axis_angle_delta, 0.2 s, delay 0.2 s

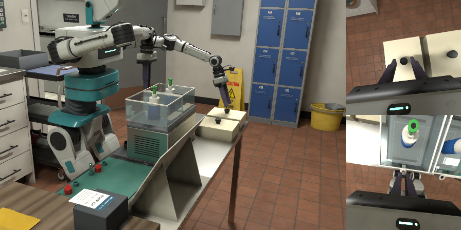R 307 75 273, 0 0 -100, -2 -100 0, 12. L 635 480 118, 34 -1 -94, -2 -100 0, 50. Base. Camera 1041 -1440 687, -34 88 -32, 93 37 3

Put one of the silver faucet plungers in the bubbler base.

right position: -0.1 0.0 -0.4; rotation: -0.84 0.09 0.54 0.1; gripper: 0.0
left position: 0.0 0.0 0.0; rotation: 0.33 -0.59 -0.74 0.1
base: 0.0 0.0 0.0
